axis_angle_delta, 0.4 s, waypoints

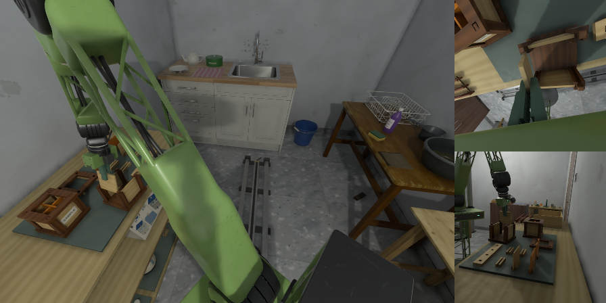R 721 74 169, -9 23 -97, 38 -89 -25, 5. Base. Camera -3 132 767, 51 -57 -64, -74 -67 0

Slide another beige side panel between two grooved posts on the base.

position: -0.5 1.3 -0.7; rotation: -0.93 -0.38 0.00 13.8; gripper: 0.0
base: 0.0 0.0 0.0
